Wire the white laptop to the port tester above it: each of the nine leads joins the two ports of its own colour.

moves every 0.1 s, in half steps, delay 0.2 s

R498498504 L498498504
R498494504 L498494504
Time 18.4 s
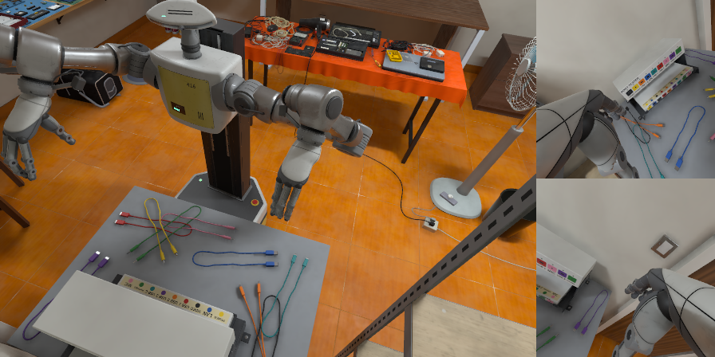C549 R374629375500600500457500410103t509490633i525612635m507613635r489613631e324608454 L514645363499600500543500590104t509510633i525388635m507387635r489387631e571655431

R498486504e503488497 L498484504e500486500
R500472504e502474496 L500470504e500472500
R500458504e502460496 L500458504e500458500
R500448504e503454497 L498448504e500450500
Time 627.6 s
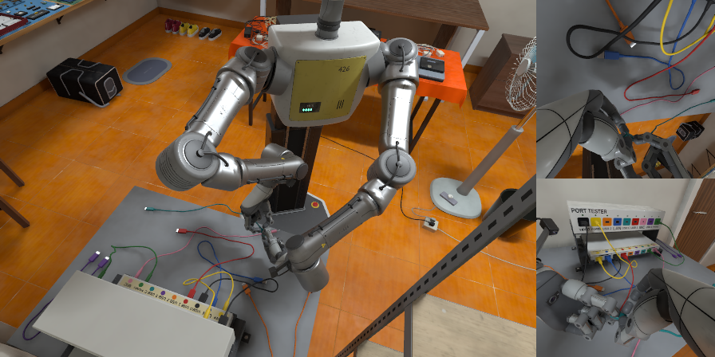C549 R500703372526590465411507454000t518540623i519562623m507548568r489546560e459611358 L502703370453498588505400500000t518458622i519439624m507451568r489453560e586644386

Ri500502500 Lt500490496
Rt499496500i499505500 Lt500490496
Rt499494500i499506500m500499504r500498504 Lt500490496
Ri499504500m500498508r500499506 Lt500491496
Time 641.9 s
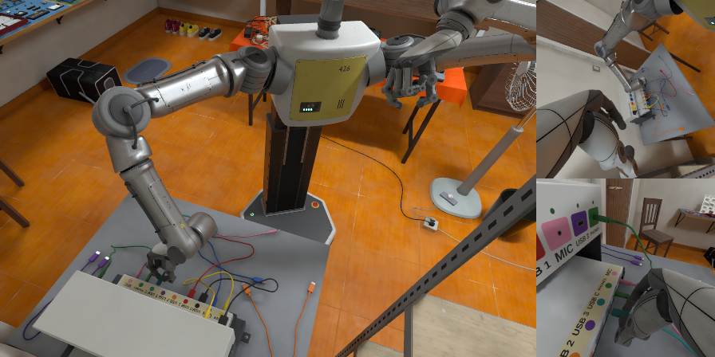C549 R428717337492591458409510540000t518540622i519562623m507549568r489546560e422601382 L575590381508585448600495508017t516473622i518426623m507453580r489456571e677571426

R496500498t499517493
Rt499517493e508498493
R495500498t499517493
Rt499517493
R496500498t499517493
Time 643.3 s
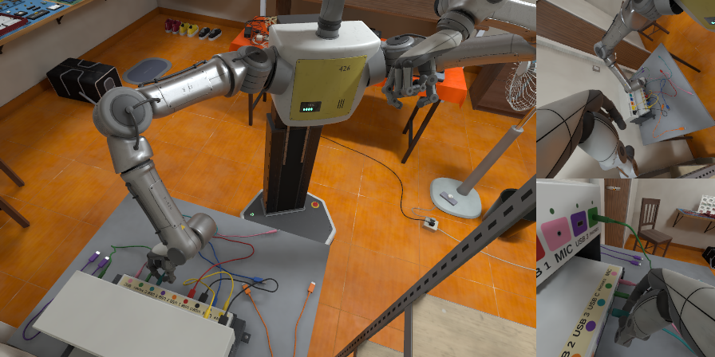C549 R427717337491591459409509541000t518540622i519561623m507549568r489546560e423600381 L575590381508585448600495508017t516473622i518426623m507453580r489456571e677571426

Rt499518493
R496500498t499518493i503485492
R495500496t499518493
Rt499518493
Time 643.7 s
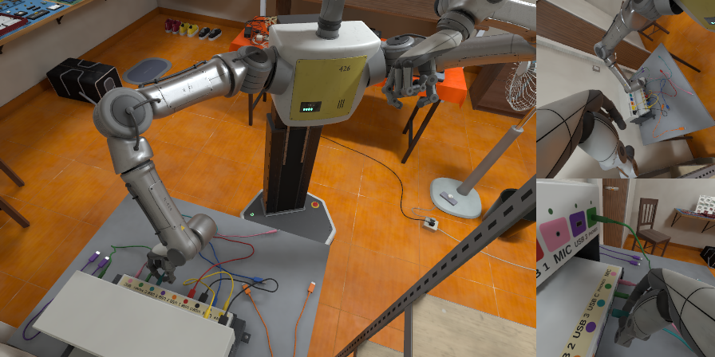C549 R427717337490591459410509542000t518539622i519561623m507549568r489546560e423600381 L575590382508585448600495508017t516473622i518426623m507453580r489456571e677571426

Rt499518493
Rt499518492
Rt499518492
Rt499518492
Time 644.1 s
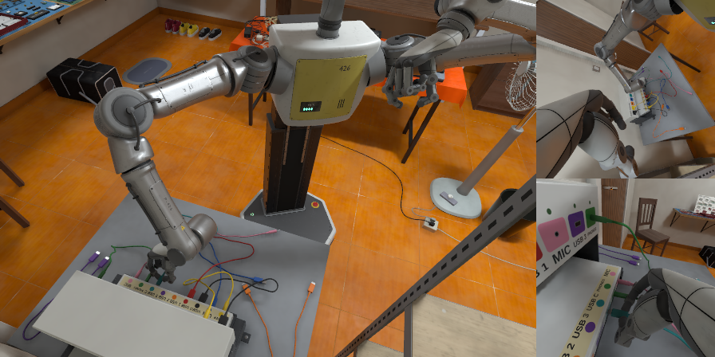C549 R427716337490591459410509543000t518539622i521561623m507549568r489546560e423601381 L575590382508585448600495508017t516473622i518426623m507453580r489456571e677571426

Rt499518493
R495500498t500518493
R496500500498496499500t500518493
R495500502498494499500t500518492i500486492
R496500505t500518492
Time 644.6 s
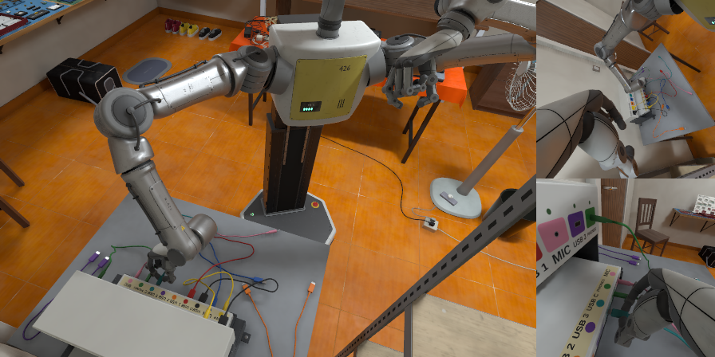C549 R427716337490591459410509543000t518539622i522561623m507549568r489546560e423601381 L575590382508585448600495508017t516473622i518426623m507453580r489456571e677571426

Rt500518492
R499500506t500518492
Rt500518493
R498500504498498499500t500518493
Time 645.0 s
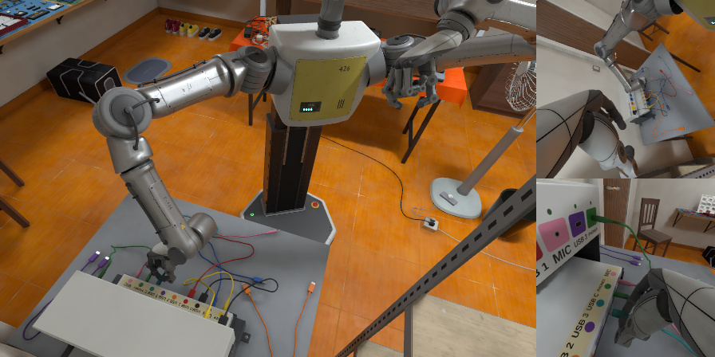C549 R427716337491590458409509541000t518539622i519561623m507549568r489546560e422600381 L575590381508585449600495508017t516473622i518426623m507453580r489456571e677571426

Rt500518493
Rt500518492
Rt500518492
Rt500518492
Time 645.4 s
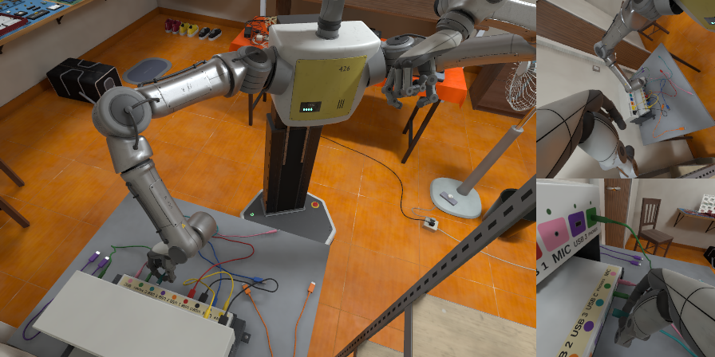C549 R427716338491590458409510540000t518539622i519561623m507549568r489546560e422600382 L575590381508585448600495508017t516473622i518426623m507453580r489456571e677571426

Rt500518493
Rt500518493
Rt500518493
Rt500518492
Rt500519492
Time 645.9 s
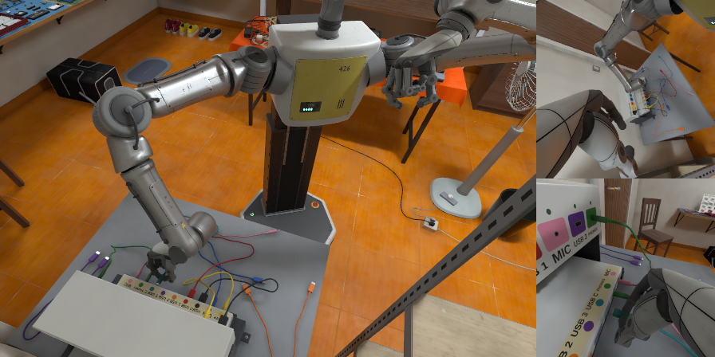C549 R427716338491590458409510540000t518539622i519561623m507549568r489546560e422600382 L575590381508585448600495508017t516473622i518426623m507453580r489456571e677571426

Rt500519492
Rt500518492
Rt500518492
Rt500518493i503487493 Li499501500
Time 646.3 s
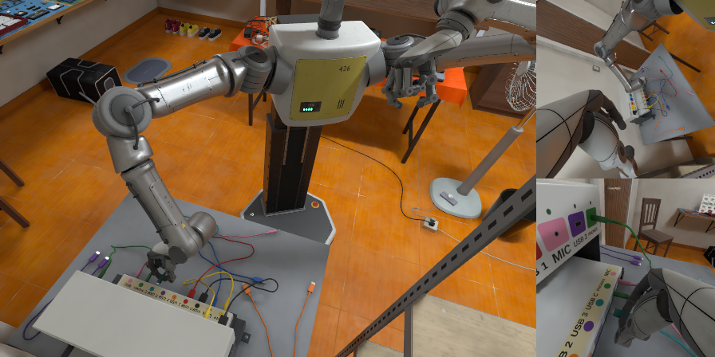C549 R427716338491590458409510540000t518539622i519561623m507549568r489546560e422600382 L575590381508585448600495508017t516473622i518426623m507453580r489456571e677571426

R499496506501500503500t500516494i503488494 Li499500500
R504494511504500506500t500515494i502489494 Lt500497500i500503499r500500499
R509490519504498511500t500515494i500490495 Lt500500501i500501500r500501500
R514488531503496512500t499514495
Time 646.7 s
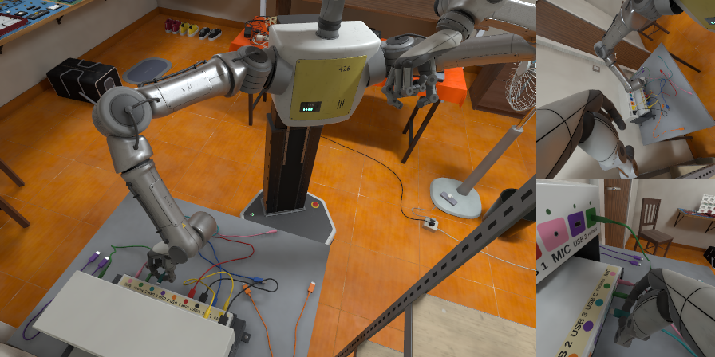C549 R427716338490590458409509540000t518539622i521561623m507549568r489546560e422600381 L575590381508585448600495508017t516473622i517426623m507453580r489456571e677571426

R519486540501494507500t499513495 Lt500496499i500504499m500500499r500500499
R521486545501492503500t500513495 L503500503500498500500t500499500i500500501m500500501r500499500
R522486552500490500500t500512495 L493514497508490502500t500498499i500501500m500500501
R523486559498488499500t500512496 L482534487519480502500t500494499i501505499m500500499r500500499
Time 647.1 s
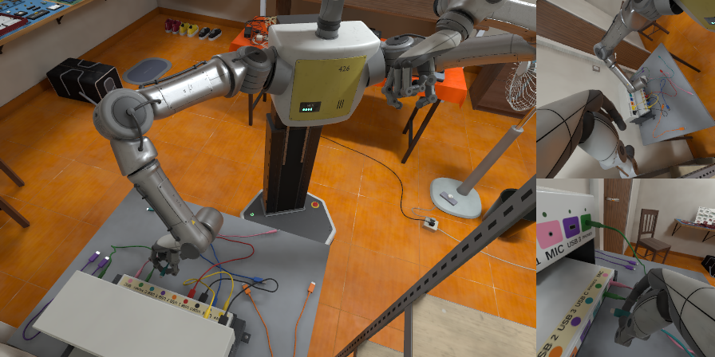C549 R429715343485590460407502538000t518540622i520562624m507549568r489546560e424600380 L575590381508585449600495508014t516471622i518428623m507453579r489457571e677571426

R526486563499488497500t500512496i501489495e483500518 L465564471536464503500t500499500i500502500m500499500r500501500
R529486562499486497500t500512496e483506518 L452588460550450505500i500499501r500500501
R538486561501482498500t499512495e488508512 L443606452557440504500m500500501r500500501
R549482562500478500500t500512495e502504496 L442614449561436506500
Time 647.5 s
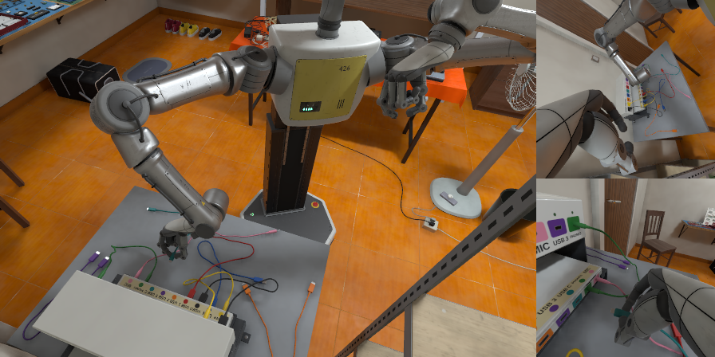C549 R434712355489590458405503530000t518540622i520562624m507549568r489546560e421598383 L571597379514592463597494522008t517467621i518432623m507453579r489457570e672571419

R566480557500472500500t500512495 L444618450561434506500
R584480552498468499500t500512495 L446620451561434506500e430552426
R597480542500464500500t500512496 L448622450561434506500
R601482535500462500500t499512496 L450622451561434506500
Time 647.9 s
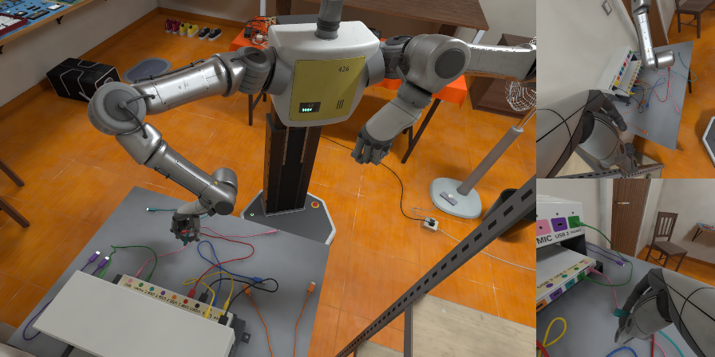C549 R444709367497590457401503515000t518540622i519562624m507549568r489546560e420599384 L559620370516598512580480556011t517469622i518429624m507453580r489457571e657577402

R607482527500460500500t499512496i502489494e587524430 L447626452562438504500
R608486519500462500500t499512495e604522427 L447626453559446501500
R611488507499464502500t499512495 L446626455556454497500
R611490498499468502500t499512495 L446626460554460496500
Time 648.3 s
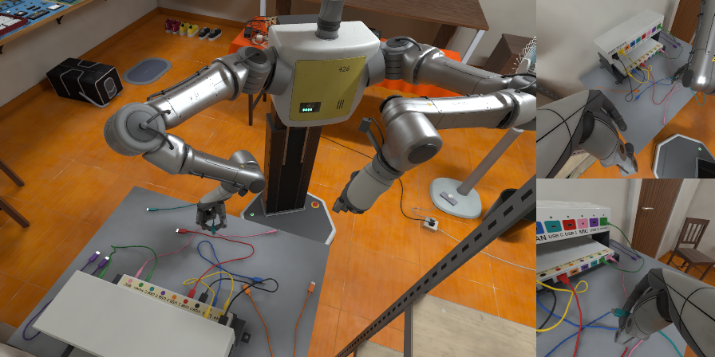C549 R465705374508590457401504488000t518540622i519563624m507549568r489546560e433605372 L547645361498581558551451571011t517469622i518429624m507453580r489457571e644591389

R608492490499470502500t499512496 L439626470554462496500
R603494486498472504500t499512496e599510462 L435626483554462496500
R583494487497478501500t499512496e588496472 L429622501555464495500
R556496493499484502500t499512495e563488483 L424616516555464495500
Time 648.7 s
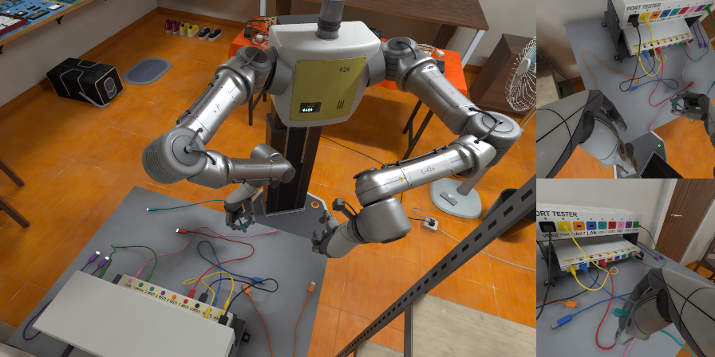C549 R488703374517590460406502465000t518540622i519563624m507549568r489546560e455610360 L535669354478552583530423556011t517469622i518429624m507453580r489457571e625611380

R529496498500492500500t499512495e532490493 L423604533553466496500
Rt499512495 L426592545548468496500
Rt499512496 L443566542537474497500
Rt499512496 L463538532525482498500
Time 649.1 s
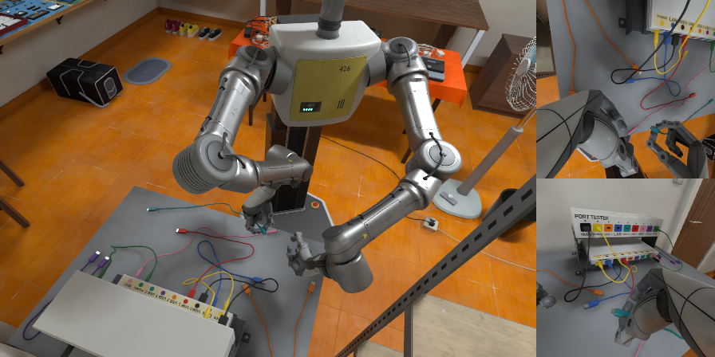C549 R501702371520590462411500454000t518540622i519563624m507549568r489546560e469609356 L518692356458517589516405526011t517469622i518429624m507453580r489457571e604633381

Rt499512496 L485516518512490499500
Rt499512495 L497504507
Rt499512495
Rt499512495 L501498503
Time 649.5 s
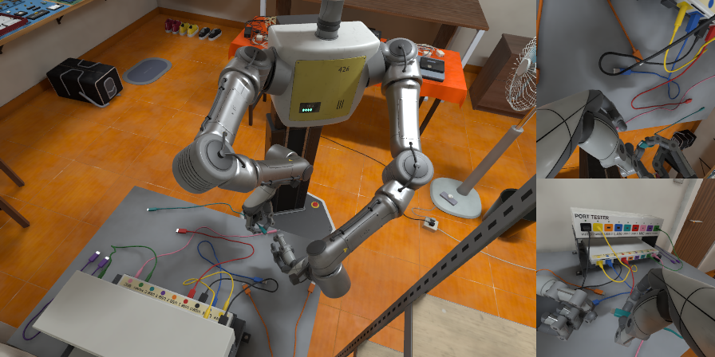C549 R501702371521590462411501454000t518540622i519563624m507549568r489546560e469609356 L509702362446500584512401508011t517469622i518429624m507453580r489457571e596643384

Rt499512496
Rt499511496
R502500501t499512496
Rt499512495
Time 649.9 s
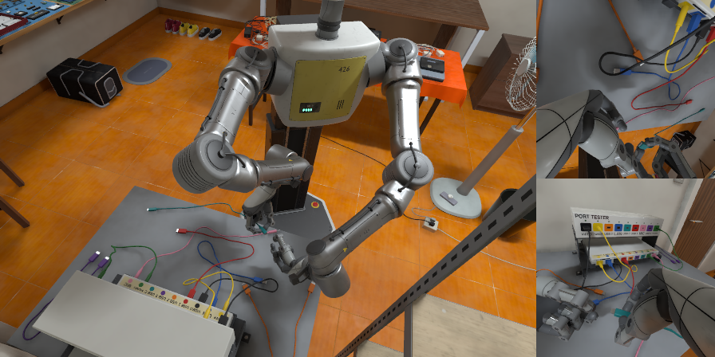C549 R501702371521590462411501454000t518540622i519563624m507549568r489546560e469609356 L509702362446501584511401508011t517469622i518429624m507453580r489457571e596643384

Rt499512495
Rt499512495
Rt499511496
Rt499511496
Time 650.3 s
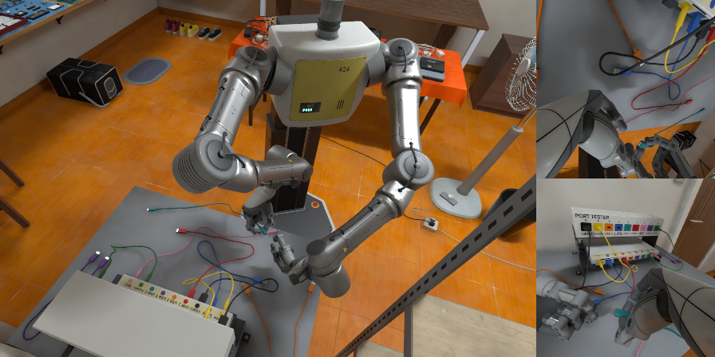C549 R501703371521590462411501454000t518540622i519563624m507549568r489546560e469609356 L509702362446501584511401508011t517469622i518429624m507453580r489457571e596643384

Rt499511496
Rt499512496
Rt499512496
Rt499512495
Rt499512495
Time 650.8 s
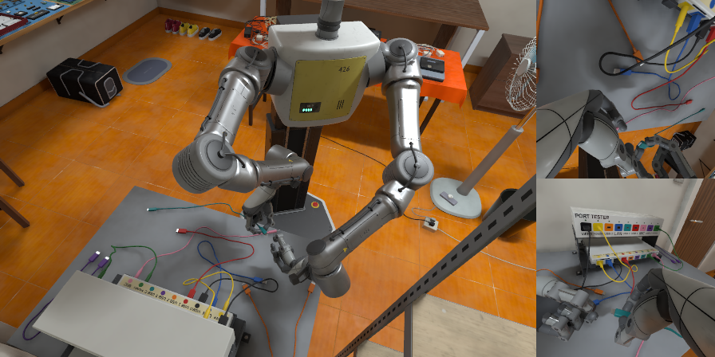C549 R501703371521590462411501454000t518540622i519563624m507549568r489546560e469609356 L509702362446501584511401508011t517469622i518429624m507453580r489457571e596643384

Rt499512495
Rt499511496
Rt499511496
Rt499511496
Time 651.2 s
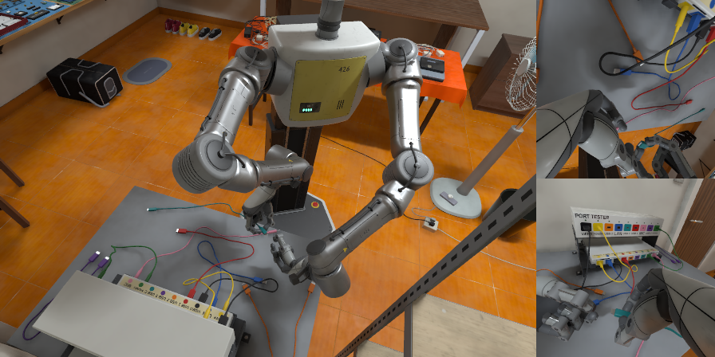C549 R501703371521590462411501454000t518540622i519563624m507549568r489546560e469609356 L509702362446501584511401508011t517469622i518429624m507453580r489457571e596643384

Rt499512496
Rt499512496 L495496511501498494500t500498501i500504500
Rt499512495 L479490526499492478500t500499500i500503499e502470490
Rt499512495 L473488536499490473500t501494499i501506498m500500498r500500498e504460486
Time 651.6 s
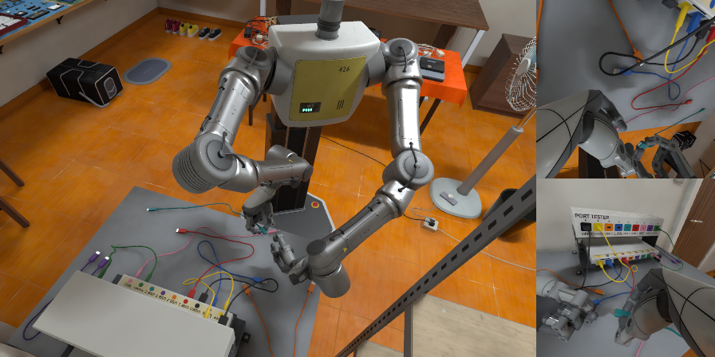C549 R501703371521590462411501454000t518540622i519563624m507549568r489546560e469609356 L509702362446501584511401508011t517469622i518429624m507453580r489457571e596643384

Rt499512495 L474492537499494484500t500498500i500502500m500500501r499500500
Rt499512496 L482498529t500496499i500503499m500499500r500500499
Rt498511496 L490500522t500501501i500499501m500500501r500500501
Rt498512496 L495500515
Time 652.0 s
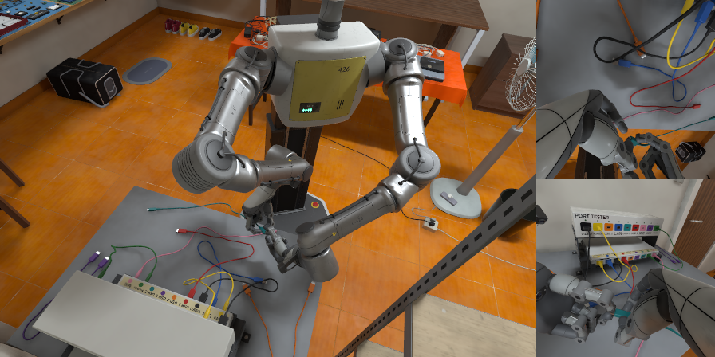C549 R501703371521590462411501454000t518540622i519563624m507549568r489546560e469609356 L503701368443509581497400509005t517465622i518434623m507453580r489457571e598637382

Rt499512495
Rt498512495
Rt498512495
Rt498512496
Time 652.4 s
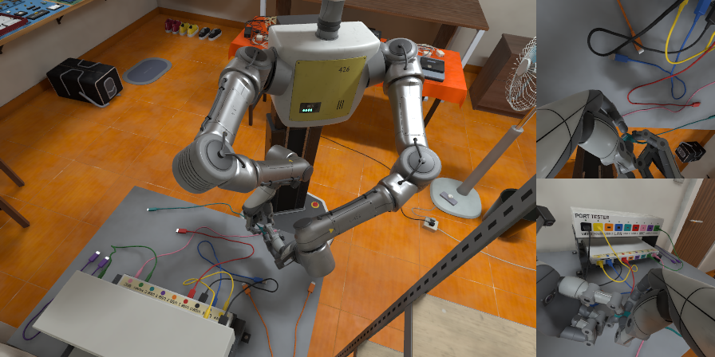C549 R501703371521590462411501454000t518540622i519563624m507549568r489546560e469609356 L502701370443509581497400509006t517465623i519433624m507453580r489457571e598638382

Rt498511496
Rt498512496i502488494
Rt498512495 L501494503
Rt498512495 L500492504
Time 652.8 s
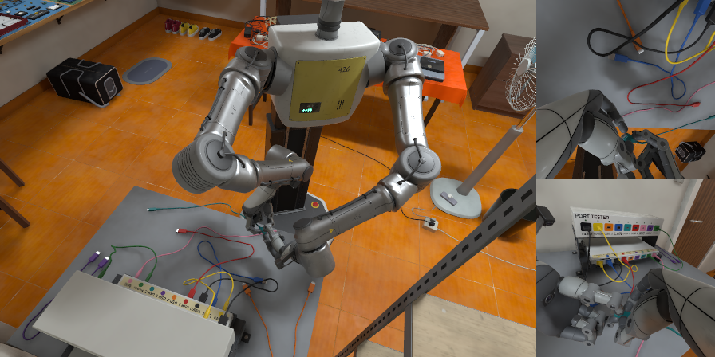C549 R501703371521590462411501454000t518540622i519563624m507549568r489546560e469609356 L502701370443508582498400509006t517465623i519433624m507453580r489457571e598638382

Rt498512495
Rt498512496
Rt498512496
Rt498512495
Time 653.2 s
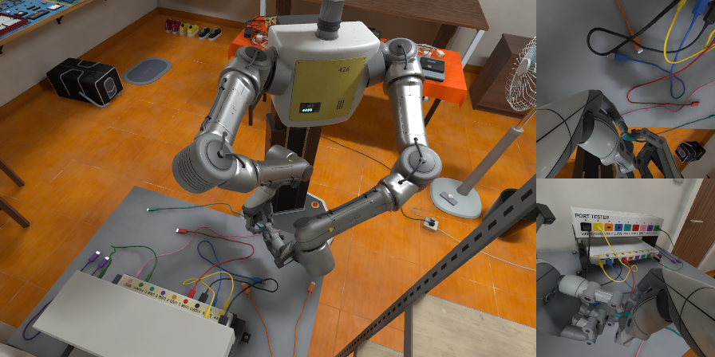C549 R501703371521590462411501454000t518540622i519562624m507549568r489546560e469609356 L502700370443509582498400509006t517465623i519433624m507453580r489457571e598637382

Rt498512495
Rt498512495
Rt498512496
Rt498512496
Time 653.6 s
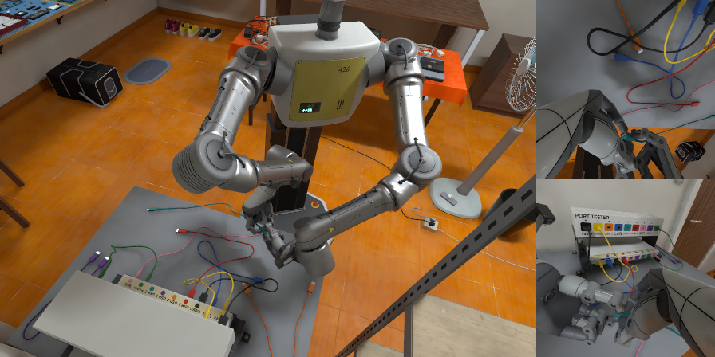C549 R501703371521590462411501454000t518540622i519562624m507549568r489546560e469609356 L502700370443509582498400509006t517465623i519433624m507453580r489457571e598637382

Rt498512495
Rt498512495 Lt500499500
Rt498512495 Lt501495500i500504500
Rt498512496 Lt501494500i500505500
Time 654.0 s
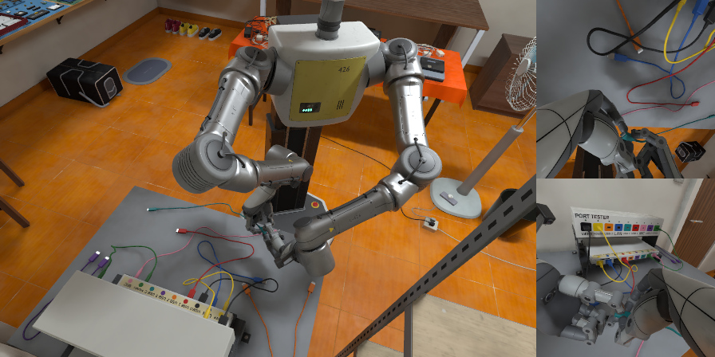C549 R501703371521590462411501454000t518540622i519562624m507549568r489546560e469609356 L502700370443508582498400509006t517465623i519433624m507453580r489457571e598637382

Rt498512496 Lt501494500i500505500
Rt498512495 Lt501494500
Rt498512495 Lt501494500i500500499
Rt498512495 Lt500497498i501504498
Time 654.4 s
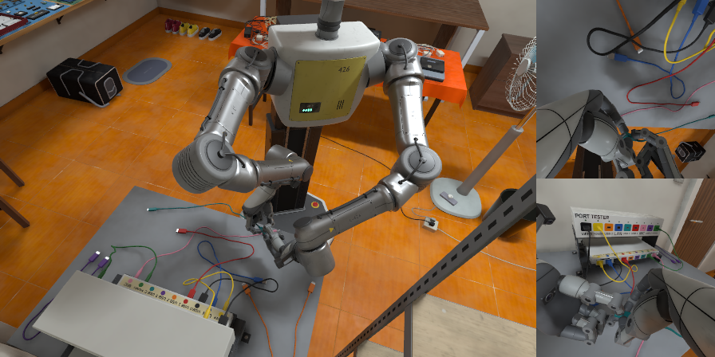C549 R501703371521590462411501454000t518540622i519562624m507549568r489546560e469609356 L502700370443509582498400509000t518459623i519437624m507453580r489457571e598637382

Rt498512495 Lt501494497i502509496m500500497r500500497
Rt498512495 Lt501490495i502513494
Rt498512496 Lt501490496m500500496r500500497
Rt498512495 Lt501489495i502511495m500500497r500500497
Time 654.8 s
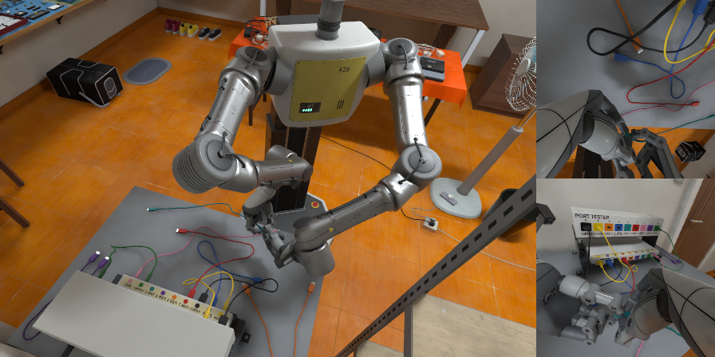C549 R501703371521590462411501454000t518540622i519562624m507549568r489546560e469609356 L502700370443509582498400509000t518458623i519438624m507453578r489457569e598637382

Rt498512495 Lt501489495m500500497r500500497
Rt498512495 Lt501489496m500500497r500500497
Rt498512495 Lt501489496m500500497r500499497
Rt498512495 Lt501489496m500500497r500499497
Rt498512495 Lt501489496m500500497r500499497
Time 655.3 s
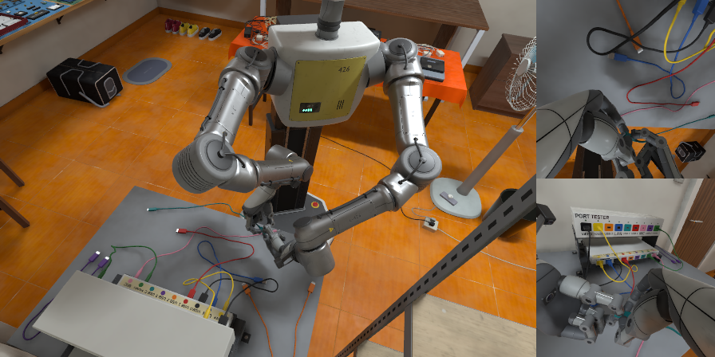C549 R501703371520590462411501454000t518540622i519562623m507549568r489546560e469609356 L502700370443508582497400509000t518457622i519438624m507453574r489457565e598637382

Rt498512495 Lt501490496m500500497r500499498
Rt498511496i502489495 Lt501490496m500499498r500499498
Rt499505498i501495497 Lt501490495r500498499
Rt500499500i500499500 Lt501489495m500498499
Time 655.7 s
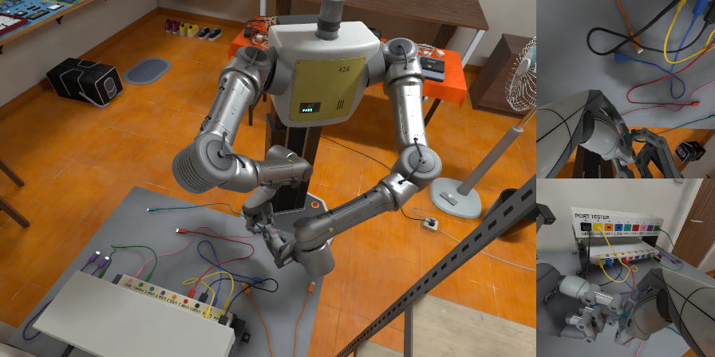C549 R501703371520590462411501454000t518540622i519562623m507549568r489546560e469609356 L502700370443509582497400509000t518457623i519438624m507453569r489455561e598637382

Ri500501500 Lt501490496
Lt501490496
Rt500500499i500501500
Rt500499500i500501500 Lt501490496
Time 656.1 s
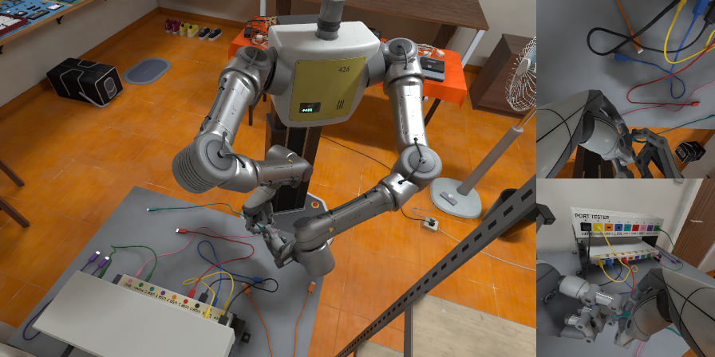C549 R501703371520590462411501454002t518538622i519564624m507549568r489546560e469609356 L502700370443509582497400509000t518457622i519438624m507451568r489453560e598637382

Rt499495500i499505500m500500501r500499501 Lt501490496
Rt499494500i499507499m500499506r500498505 Lt501490496
Ri499504500r500497507 Lt501490496
Ri500501500m499500506r500498507 Lt501490496
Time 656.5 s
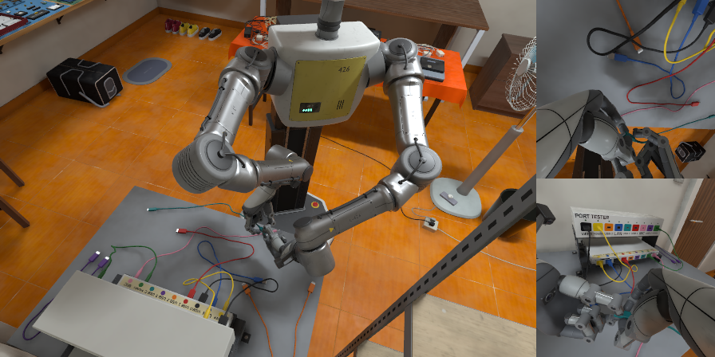C549 R501703371521590462411501454007t517535622i518567624m507548569r489546561e469609356 L502700370443509582498400509000t518457622i519438624m507451568r489453560e598637382

Rm499500506r500500505 Lt501490496
Rm500499506r500500503 Lt501490496
R499496506497498501500m500500502r500500502 L504500502500500509500t501490496
R498492510496496505500m500500502e524496496 L504502502500502524500t501490496
